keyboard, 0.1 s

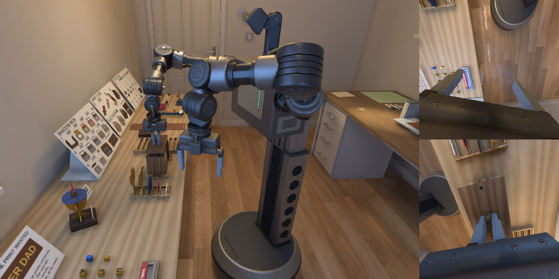R -264 624 1145, 0 100 0, -100 0 -3, 13. L -25 454 660, 0 100 0, 96 0 -29, 110. Base. Camera 793, 0 47 88, 100 -1 0

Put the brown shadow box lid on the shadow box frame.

R> x13
